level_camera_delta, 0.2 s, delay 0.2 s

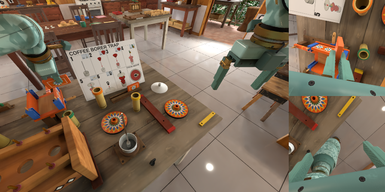R 269 218 265, 1 100 1, 100 -1 0, 110. L -358 293 395, -18 94 30, 47 34 -81, 9. Base. Head 0 45. Camera 548, 0 71 71, 100 0 0

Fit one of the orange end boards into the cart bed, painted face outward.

R502501501500500500500 L502500500500500500491 B474529556
